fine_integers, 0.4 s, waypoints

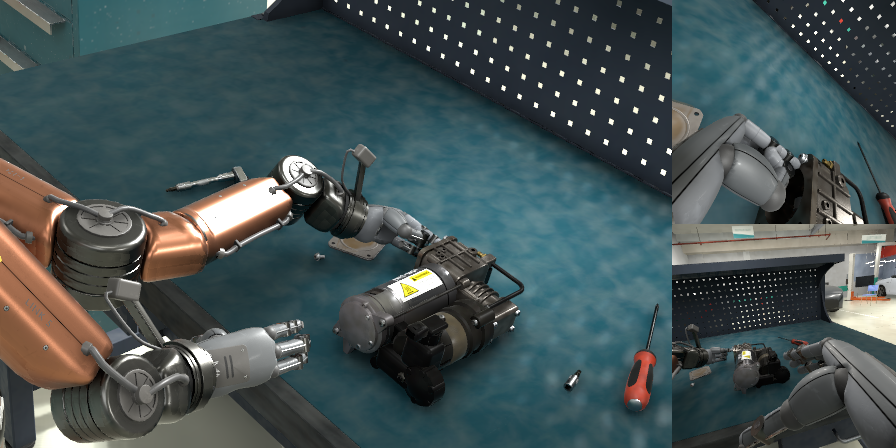R 503 -84 177, -4 86 -51, 97 15 18, 81, tips 13 -10 103, 18 89 104, 3 90 105, -11 90 102. L 709 298 60, 91 -37 -18, -25 -85 47, 0, tips 18 -37 67, 15 -39 104, 5 -37 63, -9 -34 56. Camera 592 -946 874, -1 84 -54, 99 8 9
50285,-8449,17682,-13943,-18083,-9852,8060,1252,-1033,10330,1776,8897,10428,330,8962,10529,-1056,8988,10218,70916,29842,6028,20638,1095,15597,0,1777,-3721,6727,1469,-3864,10406,493,-3694,6283,-885,-3396,5598

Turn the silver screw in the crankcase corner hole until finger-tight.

50264,-8460,17691,-13942,-18088,-9855,8060,1251,-1032,10330,1776,8897,10428,329,8961,10529,-1056,8988,10219,71734,30649,6717,20649,1086,15623,0,1813,-3751,6742,1364,-4189,10517,494,-3694,6275,-883,-3396,5588
